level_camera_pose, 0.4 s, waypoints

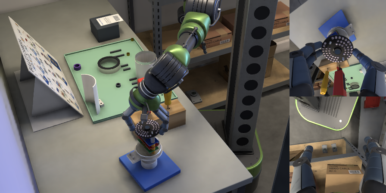R 210 1246 1881, -6 99 -15, -91 -12 -39, 126, tips 0 -75 146, 12 74 147, -12 74 147. L -31 865 908, 2 100 3, -99 2 12, 73, tips 0 45 144, 12 -45 145, -12 -45 146. Base. Camera 1902, -3 63 77, 100 4 0
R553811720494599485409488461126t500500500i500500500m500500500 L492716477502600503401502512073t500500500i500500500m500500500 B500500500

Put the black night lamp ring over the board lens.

R552812720 L492717477502600503401502512083t500506502i500494502m500495500
